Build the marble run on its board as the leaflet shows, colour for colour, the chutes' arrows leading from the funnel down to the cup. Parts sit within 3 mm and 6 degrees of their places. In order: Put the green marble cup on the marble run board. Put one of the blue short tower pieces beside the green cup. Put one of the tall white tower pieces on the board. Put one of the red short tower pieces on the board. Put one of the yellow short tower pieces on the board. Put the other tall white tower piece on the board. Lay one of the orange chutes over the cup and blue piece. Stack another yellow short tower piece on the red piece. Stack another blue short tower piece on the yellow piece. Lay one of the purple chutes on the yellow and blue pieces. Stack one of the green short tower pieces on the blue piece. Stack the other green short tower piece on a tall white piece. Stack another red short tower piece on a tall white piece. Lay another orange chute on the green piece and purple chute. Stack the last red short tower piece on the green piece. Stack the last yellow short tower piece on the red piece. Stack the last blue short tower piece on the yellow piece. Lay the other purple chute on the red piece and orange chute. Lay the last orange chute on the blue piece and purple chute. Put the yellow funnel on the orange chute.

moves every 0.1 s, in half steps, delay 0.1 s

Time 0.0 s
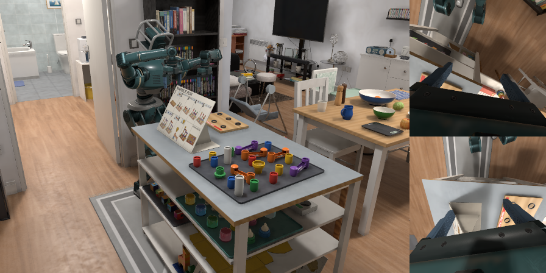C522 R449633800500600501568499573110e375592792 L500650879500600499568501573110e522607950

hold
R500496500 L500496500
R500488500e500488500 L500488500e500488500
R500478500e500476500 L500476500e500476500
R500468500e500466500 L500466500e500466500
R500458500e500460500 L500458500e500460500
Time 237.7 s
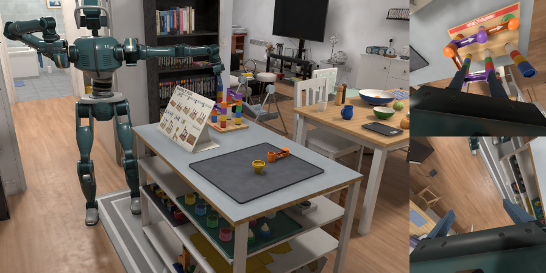C522 R301587708501600501598499522110e235545740 L523626782524597500500500600049e456585835

B519470520
B517473518
B514478515
B510483512
B507489508
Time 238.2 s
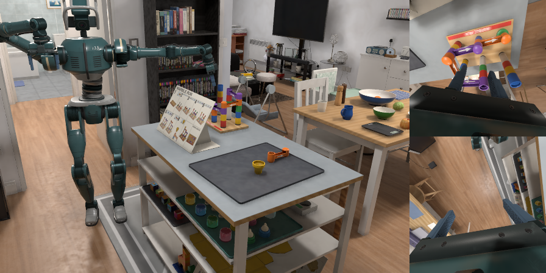C522 R297587694501600501596499529110e229545723 L513626783524597502493500600049e444585832

B503495503
B505496503
B513490509
B523483517
B532476523
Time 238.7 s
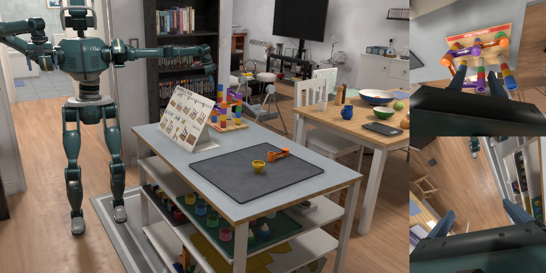C522 R298586689500600500595499531110e229545714 L511626784524597502490500600049e440585829

B538471527
B541469530
B542469530
B540471529
B535474526
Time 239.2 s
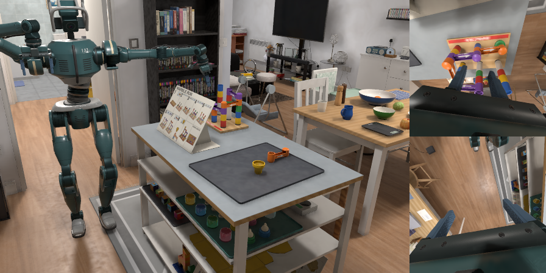C522 R303587662500600501591499541110e232545679 L505626780524597505480500598049e429585817

B528480520
B519486514
B509493507
B506497504
B515497509
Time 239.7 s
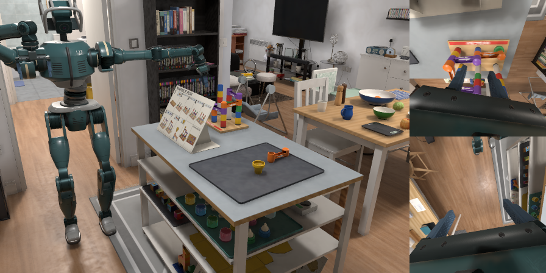C522 R307587649500600501588499547110e235545665 L502626777523597506474500597049e425585812

B530494517
B544491525
B554488530
B558487532
B557488532
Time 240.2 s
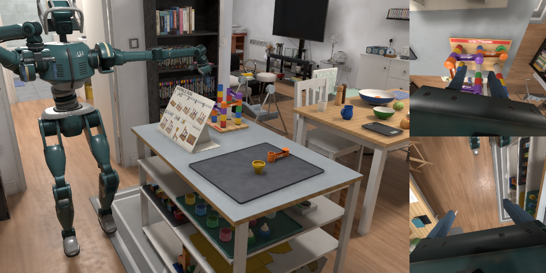C522 R323587630500600501584499554110e252545636 L506626774523597508466500594049e428585801

B551489529
B541491524
B529494517
B515497509
B505499502
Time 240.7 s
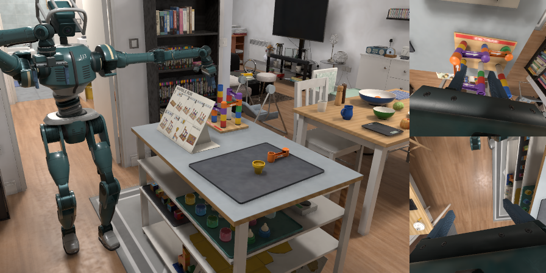C522 R342587610500600501579499561110e269545613 L512626770522597511458500591049e431585791

B506499499
B514499500
B524498501
B532497501
B538496501
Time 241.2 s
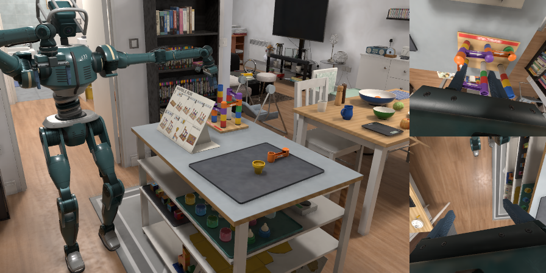C522 R347587604500600501579499561110e274545605 L516626765522597510458500591049e436585783

B544495501
B550495501
B555495501
B559494501
B564493501
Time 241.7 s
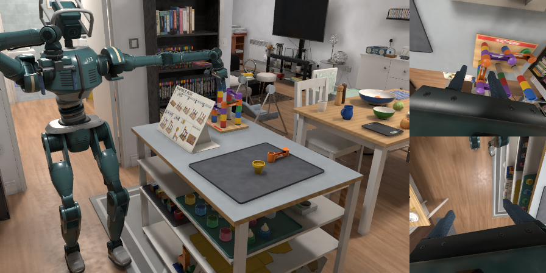C522 R361587581500600501579499562110e289545581 L530626743522597510457500590049e450585760

B566493502
B568494502
B570494502
B571493501
B570493501
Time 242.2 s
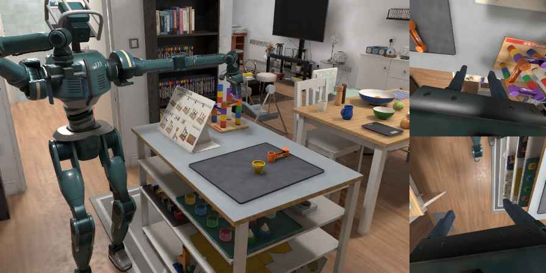C522 R382587550500600501578499562110e310545549 L550626712522597511457500590049e470585729

B569493501
B566494502
B564494502
B560494501
B556494501
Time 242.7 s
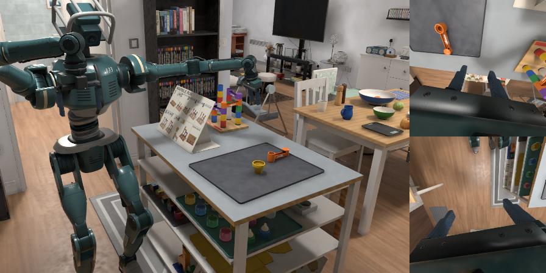C522 R401587522500600501578499563110e327545524 L568626685522597511456500590049e486585704

B551495501
B545496501
B539496501
B532497501
B525497501
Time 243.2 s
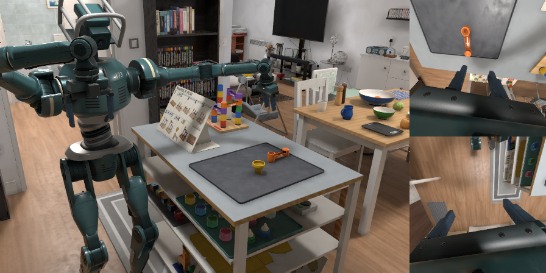C522 R417587497500600501578499563110e344545498 L584626661522597511456500590049e503585679

B518498500
B510499500
hold
hold
hold
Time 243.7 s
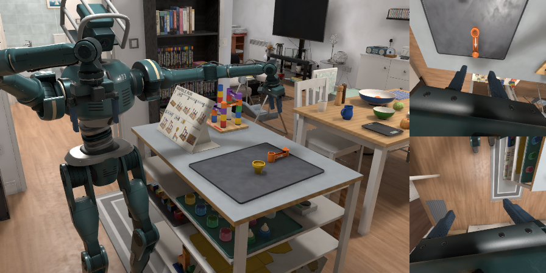C522 R421587492500600501578499563110e347545494 L587626656522597511456500590049e505585675

hold
hold
L506522498500498500500
L510548499501494497500
L518578498503490495500
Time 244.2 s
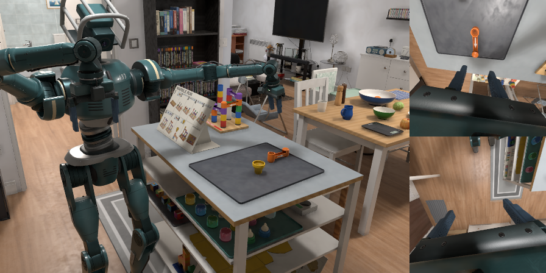C522 R421587492500600501578499563110e347545494 L588629656522597511455500589049e506586675

L524598496504486494500
L526612495506482492500
L524618496505480490500
L522610497505484490500
L518596498504488492500
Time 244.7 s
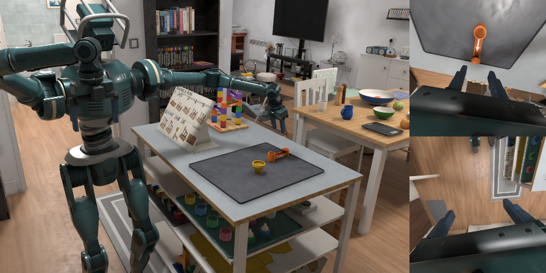C522 R421587492500600501578499563110e347545494 L594658655526595519442499581049e510595666

L510572499
L504546499
L502522499
L500508500
hold
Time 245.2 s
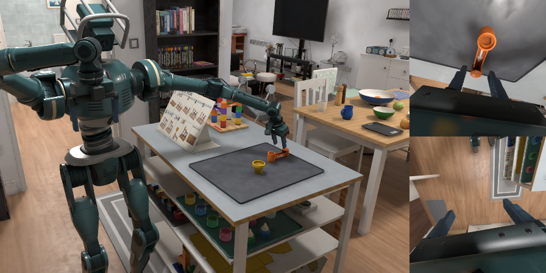C522 R421587492500600501578499563110e347545494 L596672655527594521438500579049e511601661

hold
L500500500
hold
L500504500
L498522501
L496544501
L498556501
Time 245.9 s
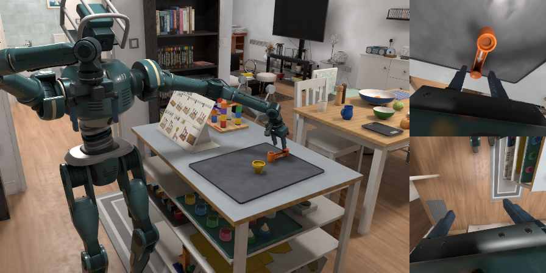C522 R421587492500600501578499563110e347545494 L596675655527594521438500579049e511603659

L501556502
L500544500
L498530501
hold
L500504500
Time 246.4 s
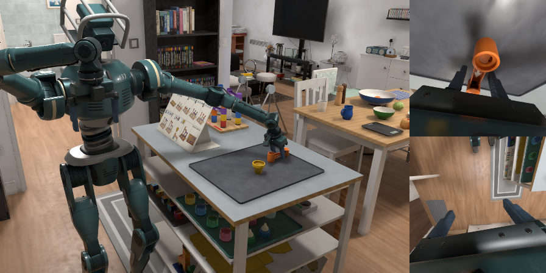C522 R421587492500600501578499563110e347545494 L595687655527594521438500579049e511609653

hold
L502500499500500500464
hold
hold
hold
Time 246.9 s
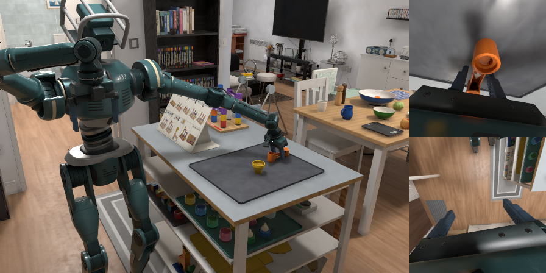C522 R421587492500600501578499563110e347545494 L596687655527594521438500579038e511609652

hold
hold
hold
hold
L500474500
L500446500501504502500
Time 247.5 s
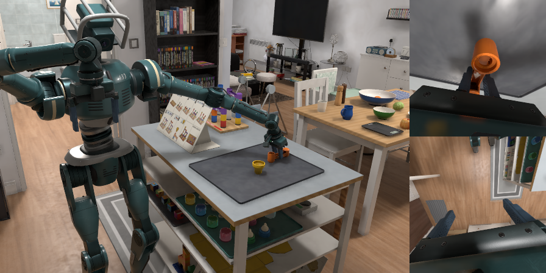C522 R421587492500600501578499563110e347545494 L596686655527594521438500579025e511608654

L500414500499514503500e497444554
L497392499497526505500
L494376502498538507500
L492370503498546507500
L487370504497552505500
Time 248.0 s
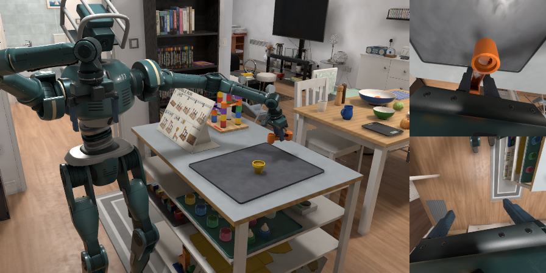C522 R421587492500600501578499563110e347545494 L595656655528595513462499593025e508592670

L482370508497556503500
L472376518497558503500
L459384529496558501500
L439406544497556499500
L419432559499554496500e415446581
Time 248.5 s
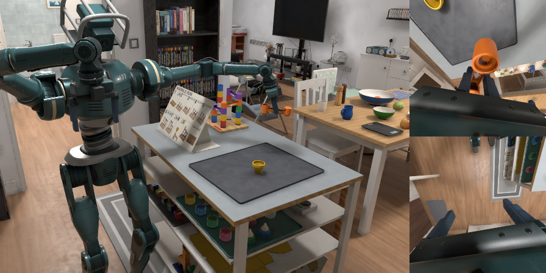C522 R421587492500600501578499563110e347545494 L585624662530595495515500599025e496578686

L408466567499546496500
L410490566497538497500
L426500555497528499500
L446500539498518501500
L473500520500508500500
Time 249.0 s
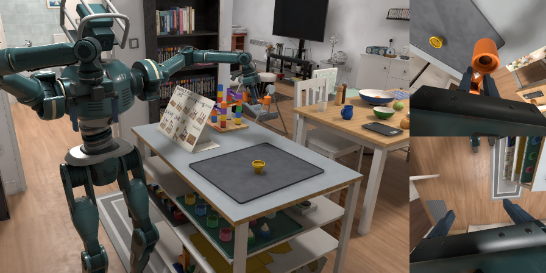C522 R421587492500600501578499563110e347545494 L563620677531594485545500589025e473570701

L492502507
hold
hold
B499500500
B495501500
B489501500
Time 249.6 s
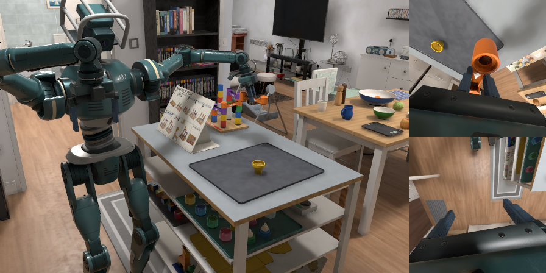C522 R421587492500600501578499563110e347545495 L562620678531594485546500589025e472570703

B481502500
B473503500
B465504500
B458505500
B453506500
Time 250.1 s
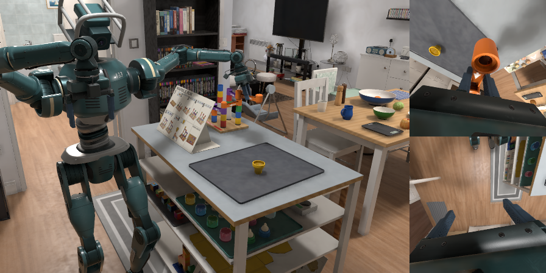C522 R415587502500600501578499563110e340545504 L556620688531594485546500589025e466570712

B448506499
B442507499
B438507500
B435508500
B432508500
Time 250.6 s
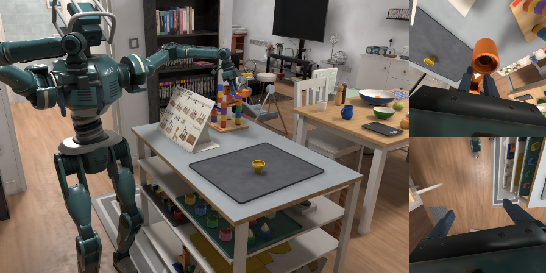C522 R396587531500600501578499563110e321545536 L538620716531594485546500589025e446570744

B430508500
B431508500
B430508499
B431508499
B433508500
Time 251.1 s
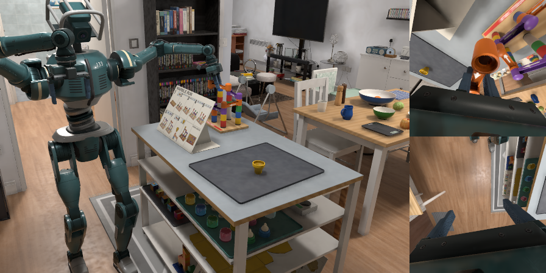C522 R378587560500600501578499563110e304545562 L520620745531594485546500589025e430570770

B437508500
B441507500
B446506500
B451506500
B457505499
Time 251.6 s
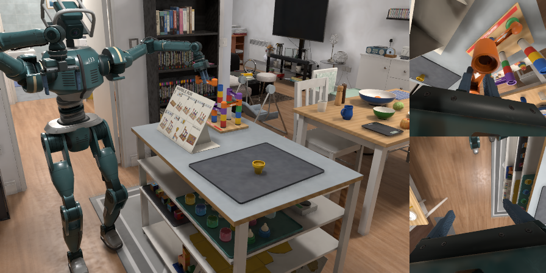C522 R358587591500600501578499563110e283545596 L500620777531594484546500589025e409570803

B463504499
B471503500
B478503500
B486502500
B493501500
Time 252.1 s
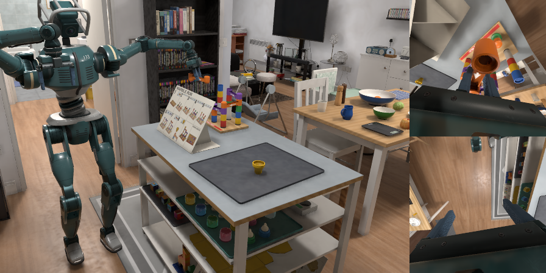C522 R349587605500600501578499563110e275545607 L491620790531594484546500589025e402570815

B493501497
B483504490
B468509482
L496498508 B456513476
B448515472
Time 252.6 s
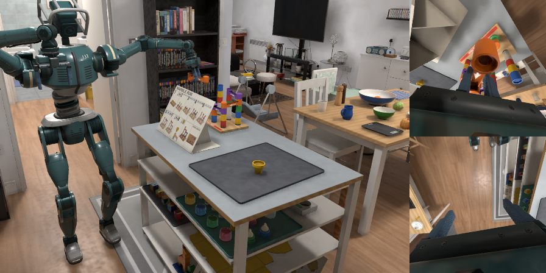C522 R340587614500600501580499559110e264545622 L490620793530594484550499587025e400570824

B444515470
B444515469
B449514472
B458512477
B470509483
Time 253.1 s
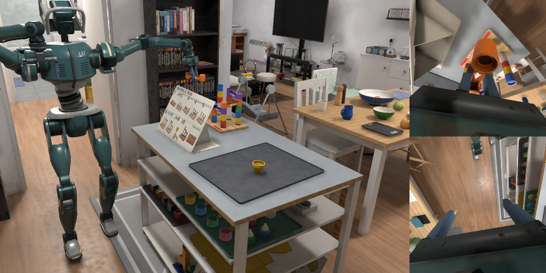C522 R317586641501600501586499550110e243545656 L485620803528594480559500581025e400570841

B484505490
B494503496
B493506494
B484514487
B474522480
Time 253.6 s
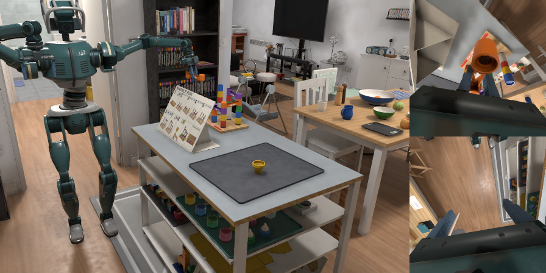C522 R312587647501600501588499547110e240545663 L485620804527594479561499579025e401570845

B466528475
B462531472
B460533470
B461533470
B464531472
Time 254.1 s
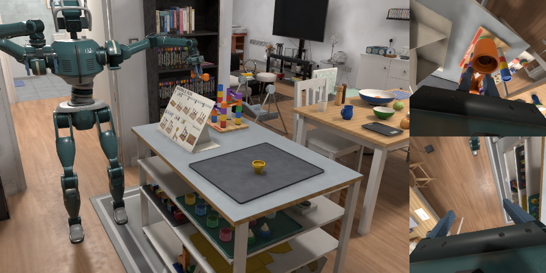C522 R306587670501600501592499539110e236545692 L493620809525594477569500573025e413570857

B469526476
B476520482
B484513488
B493505495
B498503497
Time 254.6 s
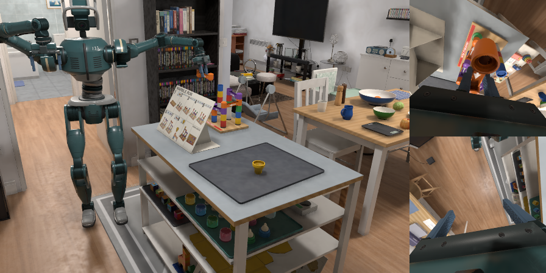C522 R303587690501600501595499531110e234545718 L501620814523594474574500567025e425570868

B497507495
B493514490
B490520486
B487525482
B485529479
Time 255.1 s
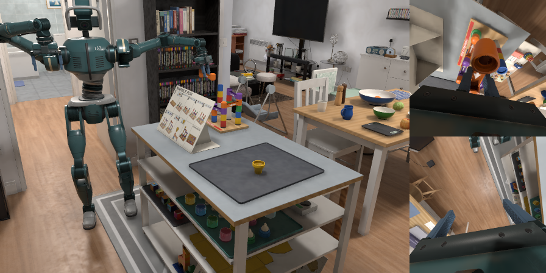C522 R304587696501600501596499528110e237545728 L506620812522594474577500564025e434570869

B483532477
B482534476
B482536475
B482535474
B483534475
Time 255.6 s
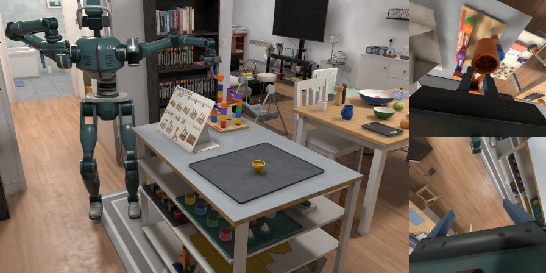C522 R309587711501600501598499519110e245545750 L521620809520594472582500557025e455570872

B484532477
B485529479
B487525482
B489521485
B492515489
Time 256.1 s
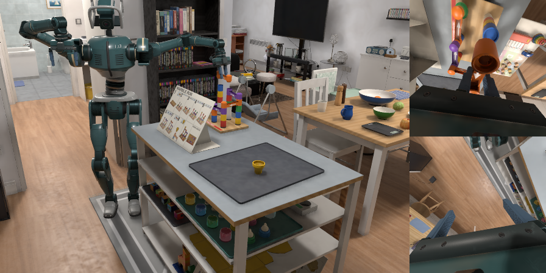C522 R314587724501600501599499511110e253545767 L533620804517594470587500550025e471570873

B495509493
hold
hold
L501498502 B500500500
L511496515
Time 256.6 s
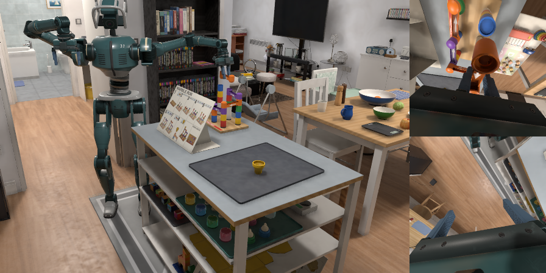C522 R315587727501600501600499509110e254545770 L535620803517594470587500549025e474570873

L525496530
L532504540
L534514539
L523524526
L510526511
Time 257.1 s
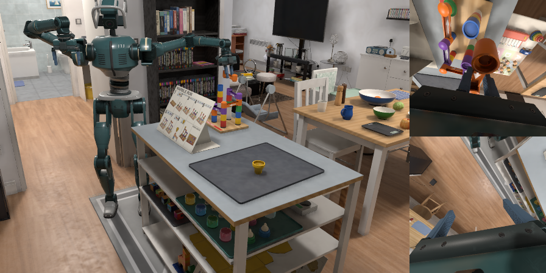C522 R315587727501600501600499509110e254545770 L543622812517594470587500549025e474572874

L501518504
L500506500
L500502500
hold
hold
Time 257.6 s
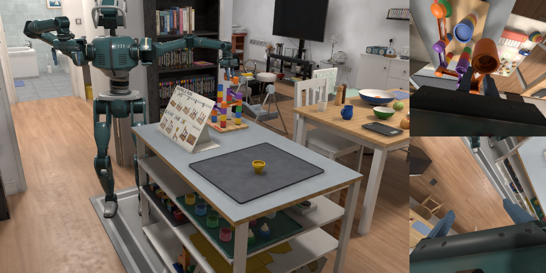C522 R315587727501600501600499509110e254545770 L543625812517594470587500549025e474572874

hold
hold
L482500491
L465504482
L457508479498498501500
L461512477
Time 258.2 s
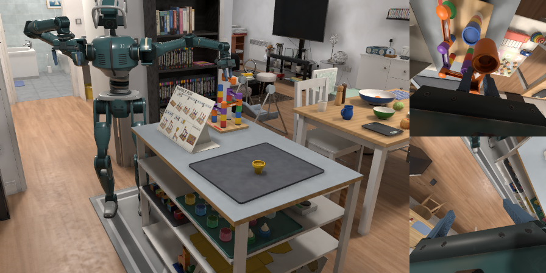C522 R315587727501600501600499509110e254545770 L537626809517594470587500549025e472571876

L474516486500500500500
L487518494
L493518498
L497520499
L500518500
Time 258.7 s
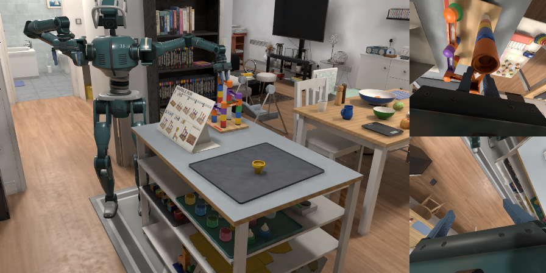C522 R315587727501600501600499509110e254545770 L533630807517594470587500549025e472571877

L502514499
L500510500
L500508500
hold
hold
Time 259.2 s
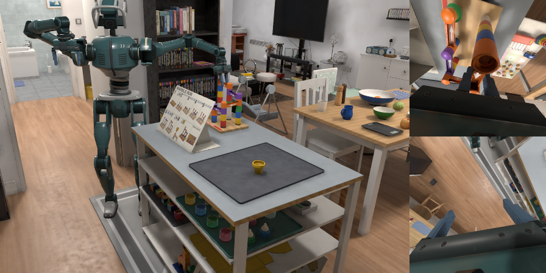C522 R315587727501600501600499509110e254545770 L533633807517594469587500549025e472572877

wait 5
L500502500
hold
hold
L500502500500500500524
hold
hold
hold
hold
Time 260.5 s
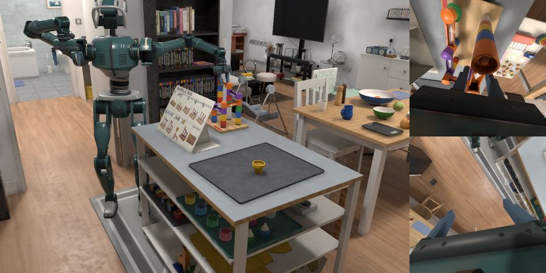C522 R315587727501600501600499509110e254545770 L533634807518594469587500549047e472572877

hold
L500488500
L500464500
L500436494500498500500
L497410486499494498500
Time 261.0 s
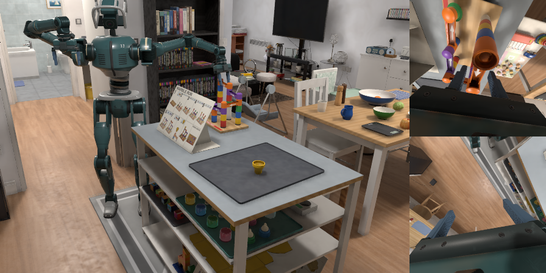C522 R315587727501600501600499509110e254545770 L533630807518594469587500549049e472571877

L489408461499490496530
L480424427498486494500
L473450395497482492500
L471478381497480492500
L467494378496478493500
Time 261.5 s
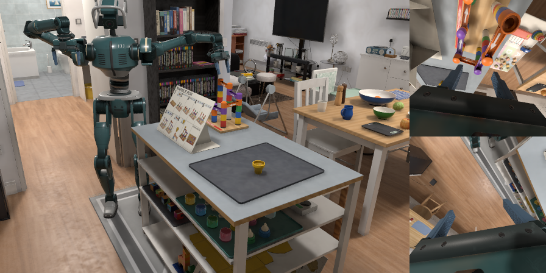C522 R315587727501600501600499509110e254545770 L529609789526592471580497560075e477566866

L467498376495476491500
L467498378492476490500
L467500376492476488500
L467500378492476488500
L470500379490476489500e508602360
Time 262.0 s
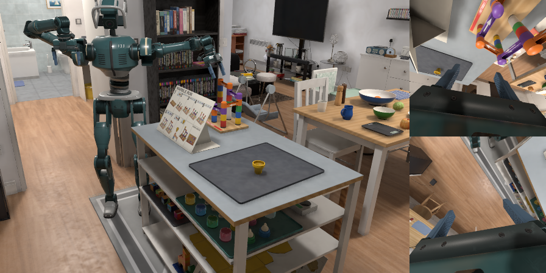C522 R315587727501600501600499509110e254545770 L520608755540588474564494576079e486582838

L467498378488476489500e486586353
L465496377490478489500e469560358
L465496379490480489500e457536365
L467496376490482489500e446516372
L466498381490484491500e439500381
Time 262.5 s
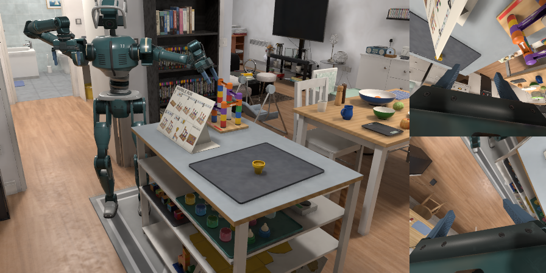C522 R315587727501600501600499509110e254545770 L511608722552582476546497589079e477597799

L467496384490486491500e432490392
L473496401493490492500e435482414
L481498424496494493500e447476436
L489498455
L498498482
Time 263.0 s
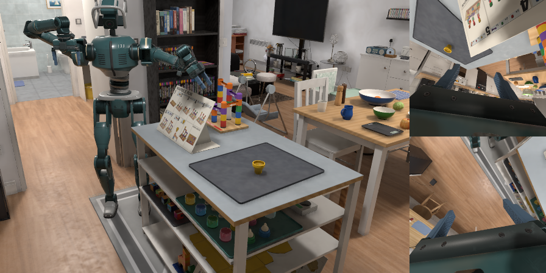C522 R315587727501600501600499509110e254546770 L503608696560577478536499593079e462592778

hold
hold
hold
hold
hold
B501497502
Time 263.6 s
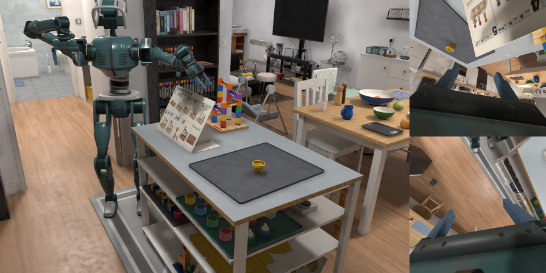C522 R315587727501600501600499509110e254546770 L503607695560577477536500593079e462592777

B503492505
B506486509
B509481512
B511477515
B512473518
